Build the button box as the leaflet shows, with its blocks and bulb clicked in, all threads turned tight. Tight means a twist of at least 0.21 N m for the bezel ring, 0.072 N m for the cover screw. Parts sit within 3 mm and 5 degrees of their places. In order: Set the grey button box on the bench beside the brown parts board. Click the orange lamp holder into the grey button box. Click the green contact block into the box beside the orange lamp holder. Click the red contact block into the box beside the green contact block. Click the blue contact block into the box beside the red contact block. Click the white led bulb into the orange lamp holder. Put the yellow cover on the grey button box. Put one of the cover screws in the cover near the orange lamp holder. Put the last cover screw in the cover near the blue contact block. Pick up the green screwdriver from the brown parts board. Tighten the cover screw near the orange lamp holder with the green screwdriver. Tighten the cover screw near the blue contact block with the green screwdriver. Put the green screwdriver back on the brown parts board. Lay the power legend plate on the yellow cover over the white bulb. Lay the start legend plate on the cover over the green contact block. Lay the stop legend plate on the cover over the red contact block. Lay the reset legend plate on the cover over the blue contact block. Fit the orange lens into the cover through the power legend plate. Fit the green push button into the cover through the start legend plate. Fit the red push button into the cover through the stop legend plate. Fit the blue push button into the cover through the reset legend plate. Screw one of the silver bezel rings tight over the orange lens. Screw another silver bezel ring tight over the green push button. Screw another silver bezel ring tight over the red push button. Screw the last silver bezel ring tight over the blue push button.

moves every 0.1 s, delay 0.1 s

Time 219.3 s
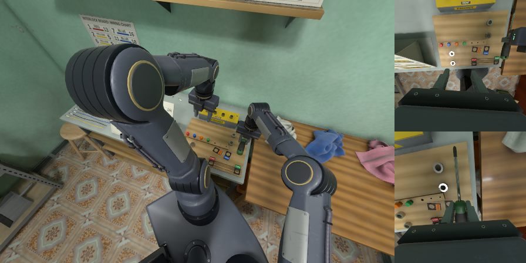C555 R562670348498600494592500461026e570590275 L506622351500600500588500452052e474530288 E560555

R499530502
R499524499
R500514499
R500506499
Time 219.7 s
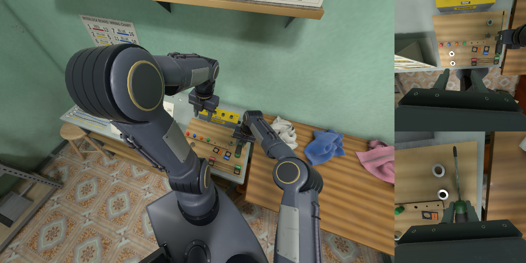C555 R561682349498600496594500465026e568598277 L506622351500600500588500452052e474530288 E560555

hold
hold
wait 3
R500498498 L500499498
hold
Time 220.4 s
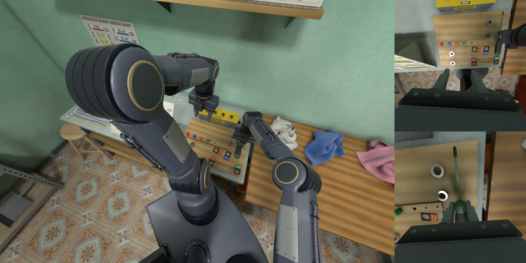C555 R561683349498600496594500465026e568599277 L506622351500600500588500452052e474530288 E560555

hold
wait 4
R500504498
R499510498
R499514499
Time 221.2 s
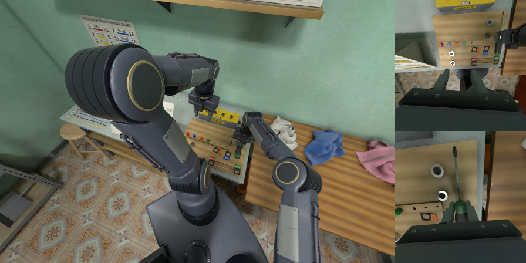C555 R561683349498600496594500465026e568599277 L506622351500600500588500452052e474530288 E560555

R500514500
R500513499
R500511499
R500506499
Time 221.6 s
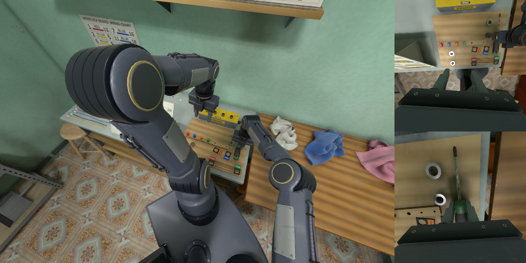C555 R561689349498600496594500465026e567603278 L506622351500600500588500452052e474530288 E560555

hold
hold
R499499498500500500513
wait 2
R500499499
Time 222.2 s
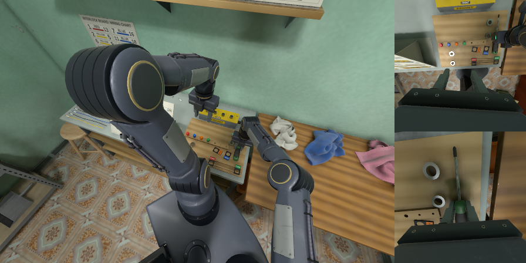C555 R561691349498600496594500465026e567604278 L506622351500600500588500452052e474530288 E560555

hold
hold
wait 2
R500490499 L504505497500500500508
R500478499e505488496 L509514496
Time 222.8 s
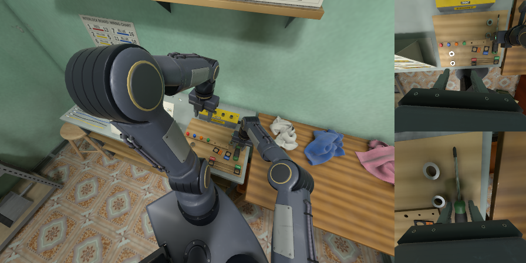C555 R561691349498600496594500465039e567604278 L506622351500600500588500452052e474530288 E560555

R499462499 L516526494500501500500
R500451498 L522534493501502500500
R500442497 L527542492
R504440494500501500500 L530546492500502499500
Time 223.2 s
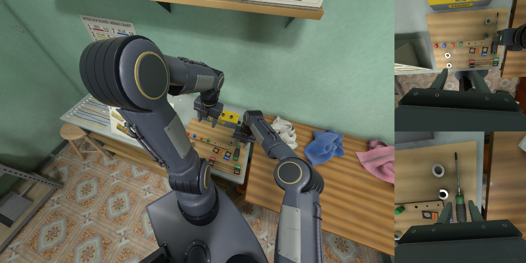C555 R561681349498600496594500465039e569596277 L511630350500600500587500451060e475530295 E560555

R514444484500504500500 L532550491500502499500
R526454472500508500500 L530548492500502499500
R536466461501511500500 L525546492500502500500
R541475455501513500500e536462459 L518543494
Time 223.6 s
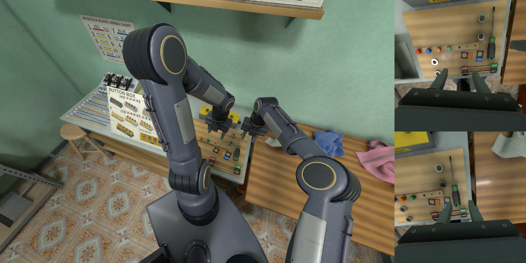C555 R567656343498600496591500460039e575579269 L525652347500600500586500449060e482535317 E560555

R544481452500513499500e534468458 L511540496501501499500
R546480451500514499500e530471456 L507538497
R544481452500514500500 L503534498
R545481452500514500500 L500531499
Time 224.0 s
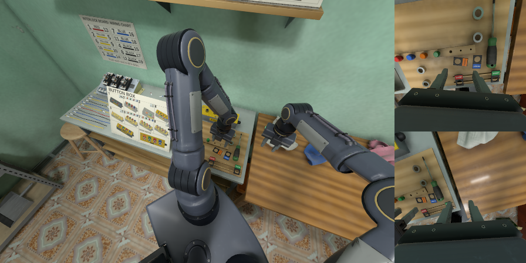C555 R584647325499600498583500444039e588564251 L530670345500600500585500447060e491544334 E560555

R544481453500513500500 L500524499
R545480452500513499500 L499518499
R544481452500513499500 L500509499
R544481453500513499500
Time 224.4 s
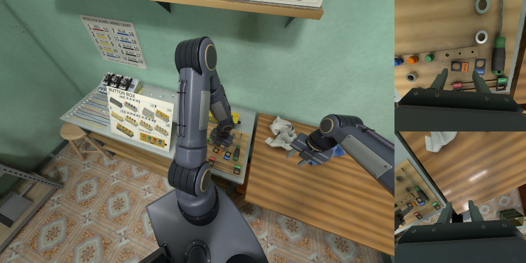C555 R603639306499600499570500429039e595554232 L530681345500600500585500447060e499550341 E560555

R545481452500514500500
R543482453500513500500e506492464 L499499499
R540483457500512499500e504494468
R535485462500511499500
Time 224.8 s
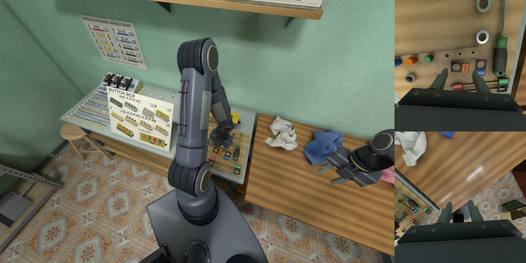C555 R621631287499600500555500416039e597549216 L530682346500600500585500447060e500551342 E560555

R526488472500508499500
R517492481500505500500
R508496490
R503498496500501500500
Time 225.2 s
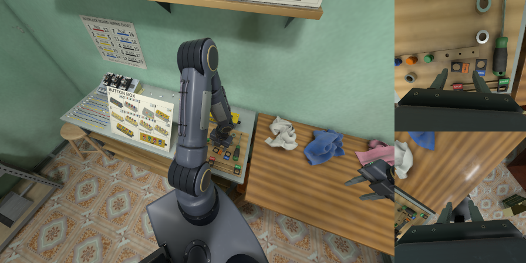C555 R633626275500600500545500411039e597547208 L530682346500600500585500447060e500551342 E560555

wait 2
R499500499
hold
R499500499
R499501499
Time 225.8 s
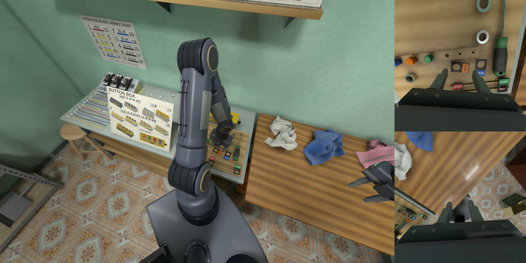C555 R634626274500600500544500410039e597547208 L530682346500600500585500447060e500551342 E560555

hold
R499500499
hold
hold
L499505499
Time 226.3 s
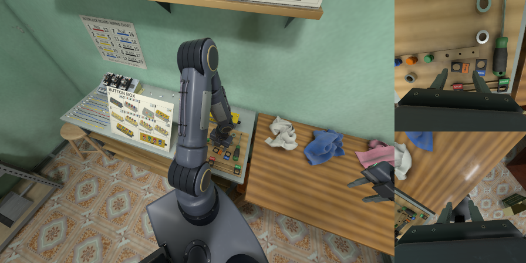C555 R634626274500600500544500410039e597547208 L530682346500600500585500447060e500551342 E560555

L499511498
L499517498e513513511
L499519499
L499517499
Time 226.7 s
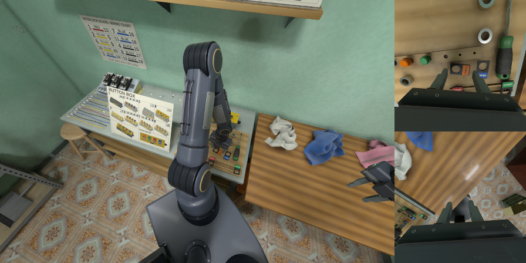C555 R633626274500600500544500410039e597547208 L530687345500600500585500447060e503553345 E560555

L500513499500501500500
hold
hold
L499499499
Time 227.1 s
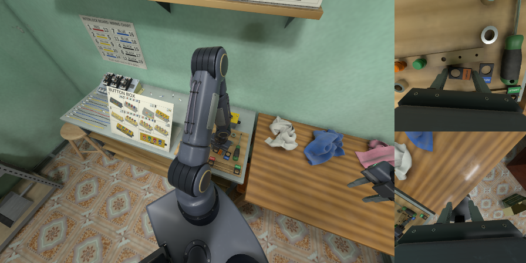C555 R633626274500600500544500410039e597547207 L530691345500600500585500447060e508557347 E560555

L499500499500500500495
hold
hold
hold
L500499499500500500495
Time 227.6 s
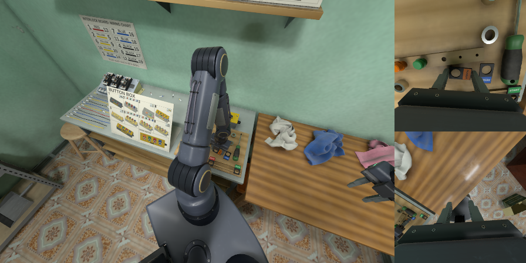C555 R633626274500600500544500410039e597547208 L530692345500600500585500447055e508558347 E560555

hold
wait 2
L499499499500500500495
hold
L499500499500500500504
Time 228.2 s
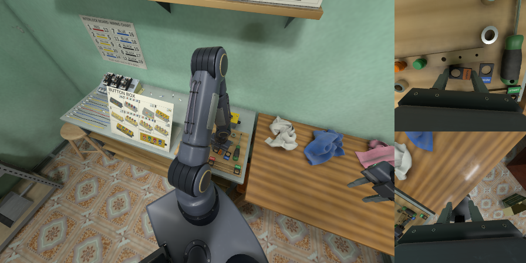C555 R633626274500600500544500410039e597547208 L530691345500600500585500447053e508557347 E560555

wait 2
L500499499
L500498499
L500490499
L499480499
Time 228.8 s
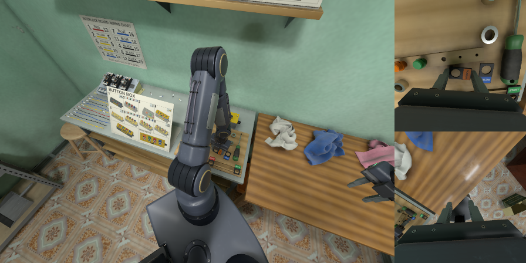C555 R633626274500600500544500410039e597547208 L530691345500600500585500447053e508557347 E560555

L499465499
L499453500501499500500
L498446506501495500500
L497446514500489500500
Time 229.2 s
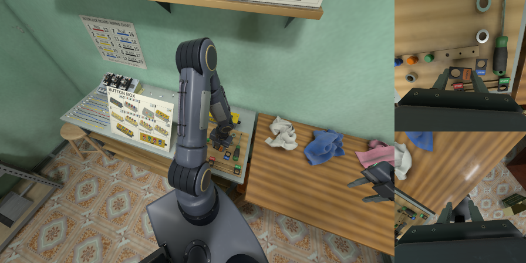C555 R633626274500600500544500410039e597547207 L530678345500600500585500447053e497549340 E560555

L495460530499478500500
L492477544499468500500
L489491556500460500500
L488497563500455500500
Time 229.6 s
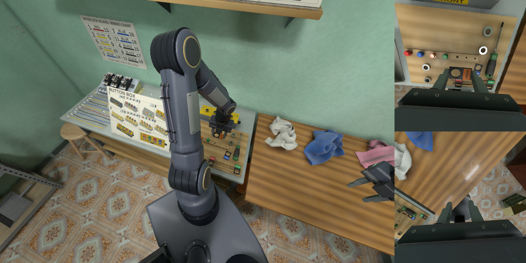C555 R634626274500600500544500410039e597547208 L528662357500600500596500473053e487541331 E560555

L488500564501454500500e504517523
L487500563501454500500
L487499565501453500500
L488499563501454500500
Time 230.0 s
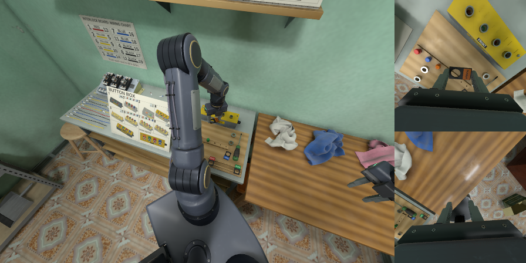C555 R634626274500600500544500410039e597547207 L523661383500600500593500537053e489547339 E560555

L489501560501457500500
L490503554501461500500
L491512544501468500500
L494521531501477500500
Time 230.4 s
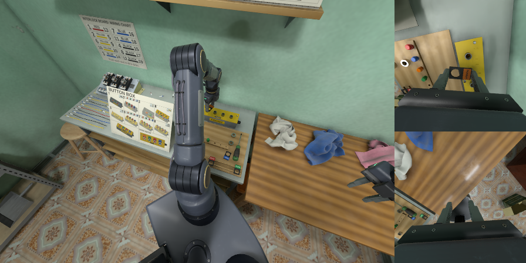C555 R633626274500600500544500410039e597547207 L518662408500600499553500585053e494558349 E560555

L497524516501488500500
L499519505501496500500
L499510499
L499503498
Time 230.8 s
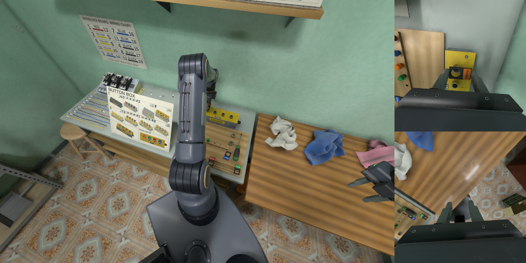C555 R633626274500600500544500410039e597547207 L517671417500600500534500594053e497567355 E560555

hold
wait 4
L500499499
L501500499
L501502499
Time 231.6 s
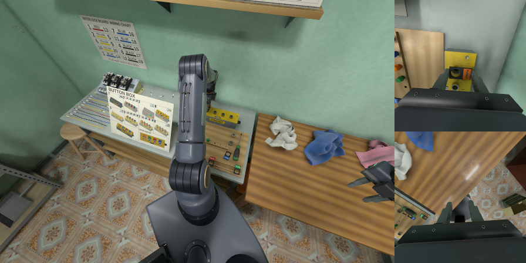C555 R633626274500600500544500410039e597547207 L517672417500600500534500594053e497567356 E560555

L501504499
L500505499
L499505499
L499504499
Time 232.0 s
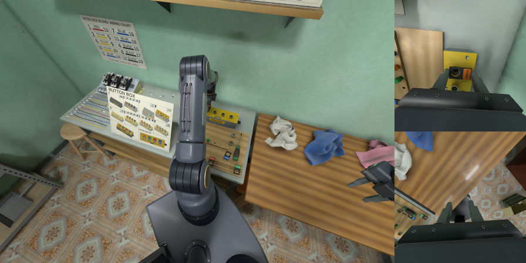C555 R633626274500600500544500410039e597547207 L517674417500600500534500594053e497568357 E560555

L500504499
L500504498
L500505498
L499505499
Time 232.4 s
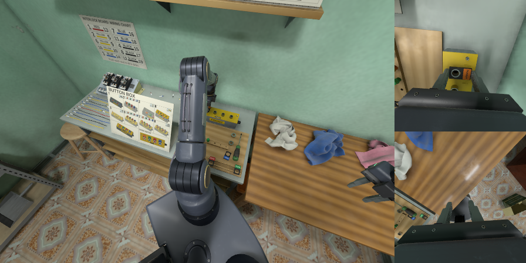C555 R633626274500600500544500410039e597547207 L517676417500600500534500594053e497570357 E560555

L500505499
L500503499
hold
hold
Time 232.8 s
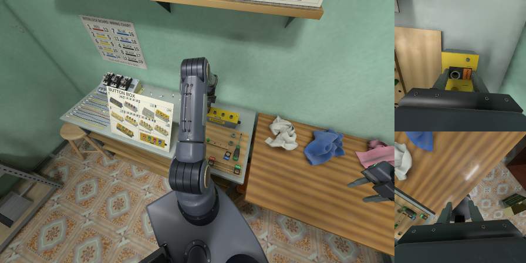C555 R633626274500600500544500410039e597547207 L517678417500600500534500594053e498571358 E560555

L499499499500500500510
L499499499500500500509
hold
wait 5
L500489498e497496498
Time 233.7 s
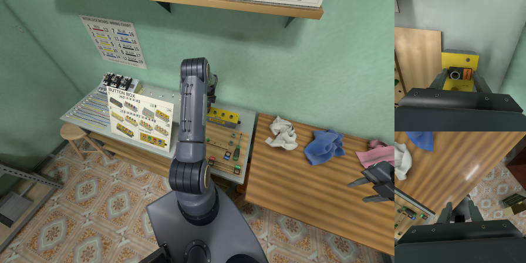C555 R633626274500600500544500410039e597547207 L517678417500600500534500594062e498571358 E560555

L500478497e495489494
L503463491500503500500
L507457481500508500495
L513465463500516500500
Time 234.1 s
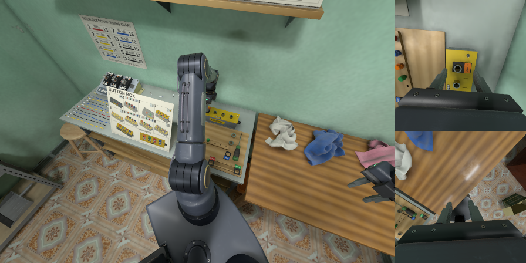C555 R633626274500600500544500410039e597547207 L518668415500600500537500593062e496566355 E560555

L518480446500523500500
L522492437500528500495
L523497436500528500495
L523499435499528500495
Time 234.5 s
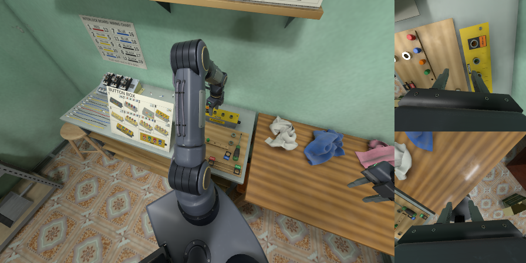C555 R633626274500600500544500410039e597547207 L526661394500600501565499576052e494552344 E560555

L524499434499529500495e498484482
L523499436500528500495e499487484
L523500435500528500500e502489485
L523500435500528500500e505491487
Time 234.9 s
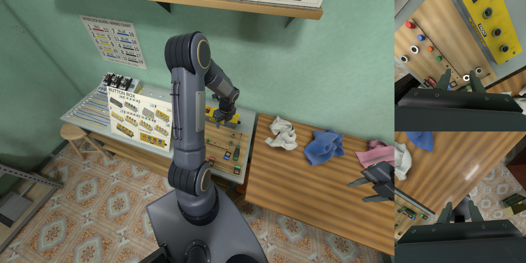C555 R633626274500600500544500410039e597547208 L535661367500600501590500544045e494545336 E560555

L523499435499529500500
L523499435499529500500
L523499436499528500500
L522501437500527500500
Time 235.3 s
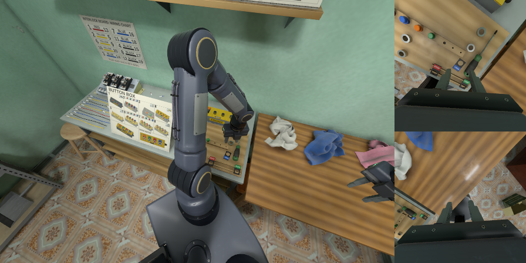C555 R634626274500600500544500410039e597547208 L545661341500600500600500505045e497541331 E560555

L521504439500526500500
L517515451500521500500
L513527464499516500500e541516510
L507535480499509500500e542520512
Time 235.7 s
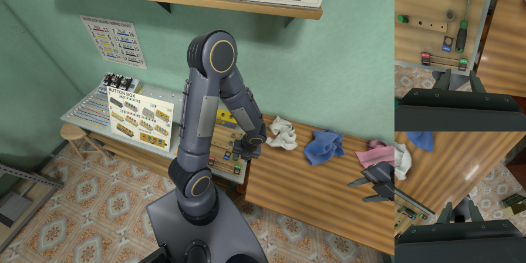C555 R634626274500600500544500410039e597547208 L553664321500600501596500474045e507542329 E560555

L502535491e538520509
L500529497500501499500
L499522499
L499512499
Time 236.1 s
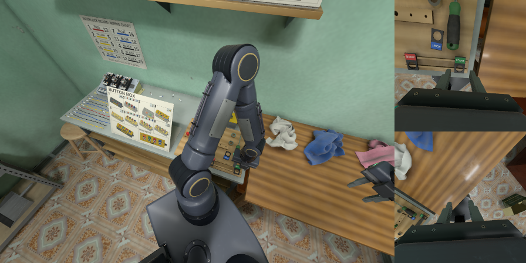C555 R633626274500600500544500410039e597547208 L554679315500600500594500465045e523549333 E560555

hold
hold
hold
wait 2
L500499501
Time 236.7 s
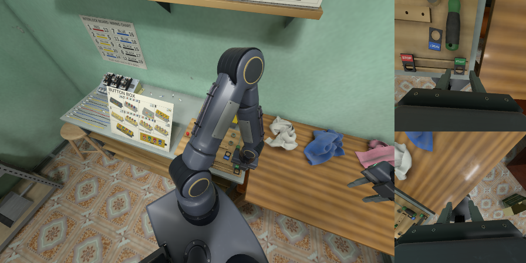C555 R633626274500600500544500410039e597547208 L554681315500600500594500465045e526551333 E560555

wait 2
L499500500
hold
L499501500
L498509499
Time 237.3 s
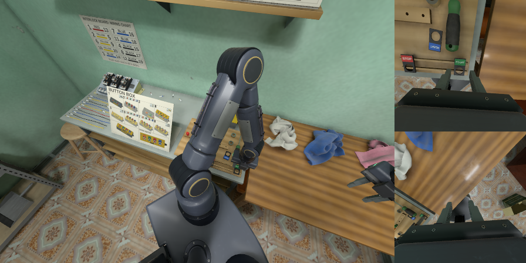C555 R633626274500600500544500410039e597547208 L554681316500600500594500465045e526551333 E560555

L498517499500499500500
L499520499
L499518500
L499511499
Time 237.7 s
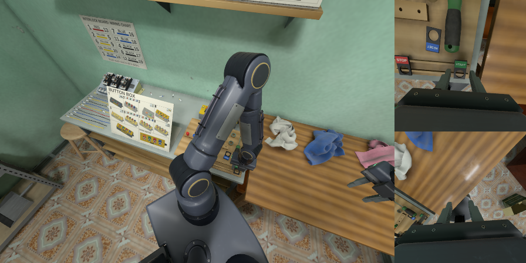C555 R633626274500600500544500410039e597547208 L554687316500600500594500466045e532554332 E560555

L499504499500500500500
hold
L499499500500500500495
hold
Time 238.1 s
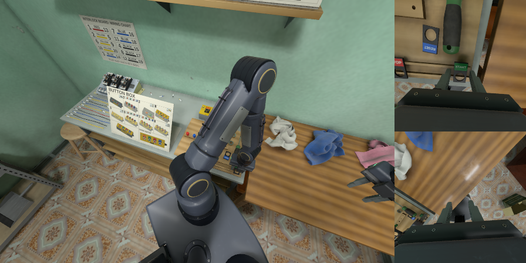C555 R633626274500600500544500410039e597547208 L554690316500600500594500466045e536556332 E560555

hold
hold
L499500499500500500495
hold
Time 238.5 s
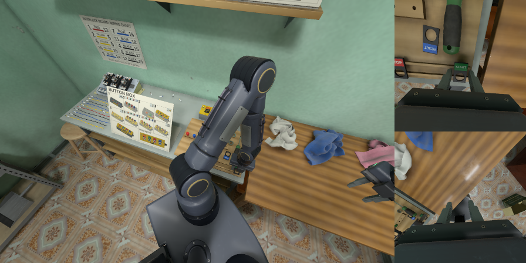C555 R633626274500600500544500410039e597547208 L554689316500600500594500466040e536556332 E560555

L500500499500500500495
hold
L499499500500500500495
hold
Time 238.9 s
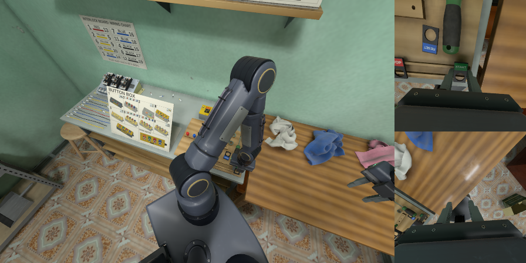C555 R633626274500600500544500410039e597547208 L554690316500600500594500466032e536556332 E560555

L499500499500500500495
hold
hold
L499500500500500500504
